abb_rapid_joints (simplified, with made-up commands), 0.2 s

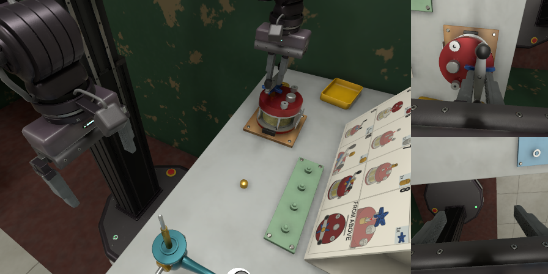R joints -49 -8 9 133 -14 -83 2, 209 -243 177, 0 0 -100, 0 -100 0, 110. L joints -20 -2 3 111 -33 -91 -61, 337 195 144, 0 0 -100, -100 0 0, 17. Torso joints 915. Base. Camera 485 -369 489, -39 60 -70, 86 51 -3
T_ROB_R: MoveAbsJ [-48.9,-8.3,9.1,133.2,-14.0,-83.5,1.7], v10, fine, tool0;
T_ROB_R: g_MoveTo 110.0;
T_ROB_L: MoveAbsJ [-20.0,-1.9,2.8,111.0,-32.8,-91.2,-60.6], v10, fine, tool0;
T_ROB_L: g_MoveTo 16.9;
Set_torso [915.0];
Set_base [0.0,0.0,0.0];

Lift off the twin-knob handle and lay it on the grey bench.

T_ROB_L: MoveAbsJ [-20.3,-2.8,2.3,113.0,-32.9,-93.2,-60.4], v80, fine, tool0;
T_ROB_L: g_MoveTo 0.5;
